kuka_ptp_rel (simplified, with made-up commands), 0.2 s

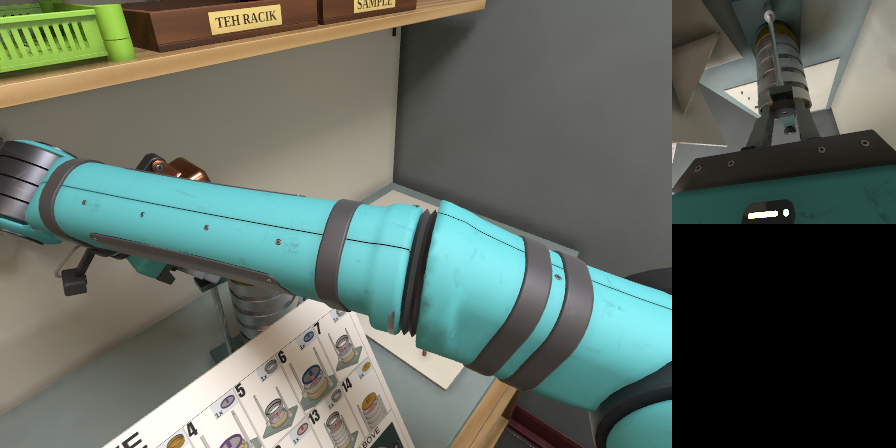R joints -38 20 70 -35 106 112, 715 353 1054, 11 -60 -79, 98 19 0, 30. Base. Camera 252 413 1407, 71 -43 -56, -54 -84 -3

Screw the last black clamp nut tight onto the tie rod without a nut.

PTP_REL {A1 -0.31, A2 -1.18, A3 1.65, A4 -0.78, A5 -2.78, A6 -3.46}
GRIP(43.9)
